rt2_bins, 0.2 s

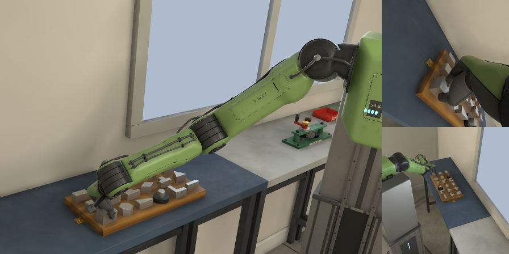R 311 -607 52, -42 12 -90, -34 -94 4, 7, tips 15 31 124, 16 62 125, 7 45 62, -10 43 55. Camera 1273 31 786, -85 -37 -37, -44 89 12

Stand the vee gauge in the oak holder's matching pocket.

0 128 128 125 128 128 128 255 128 128 128 128 128 128 128 128 128 128 128 128
